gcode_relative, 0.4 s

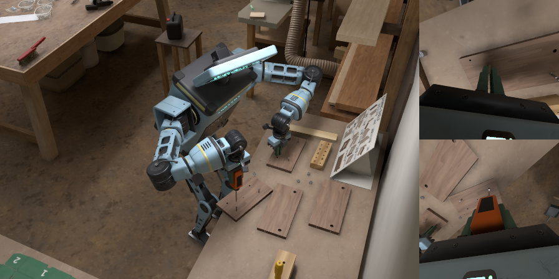R 403 -270 1017, 0 0 -100, -26 -96 0, 42. L 366 125 829, 0 0 -100, 25 97 0, 6. Base. Camera 1113 -1189 2312, -50 54 -68, 77 64 -5

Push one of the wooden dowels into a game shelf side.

T1 G91 G1 X0.0 Y0.0 Z0.0 A0.0 B0.0 C0.0 S31.8
T2 G91 G1 X-0.5 Y-3.3 Z-0.1 A0.0 B0.0 C0.0 S0.0
